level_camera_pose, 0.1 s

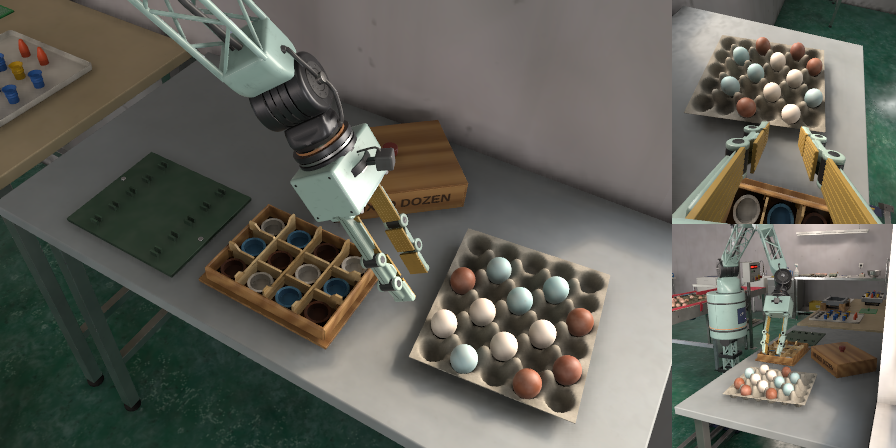R 114 781 642, 51 83 -24, -43 0 -90, 50. Base. Camera 876, 0 72 69, 100 -1 0
R529695410551583476457500410050 B500500500

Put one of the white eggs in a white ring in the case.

R529696410550583476457500410050 B500470500
